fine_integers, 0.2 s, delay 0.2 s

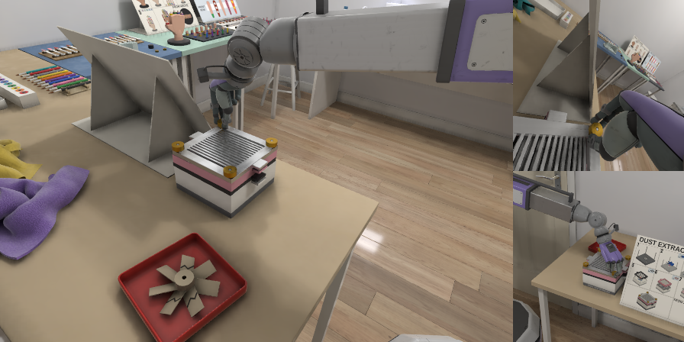R 796 -24 876, 0 0 -100, 84 -54 0, 16, tips 14 33 121, 24 62 123, 5 65 123, -8 28 65, -17 31 56. Base. Camera 391 517 1216, 40 -71 -58, -85 -52 5
79629,-2421,87597,-27569,-15035,12,1568,1416,3252,12148,2413,6174,12266,527,6465,12258,-780,2845,6451,-1665,3127,5629,0,0,0

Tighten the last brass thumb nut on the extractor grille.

79611,-2465,87494,-29139,-11696,9,90,1828,5895,10950,2122,4683,11806,565,5131,11727,-795,2852,6291,-1615,3131,5702,-3,1,1
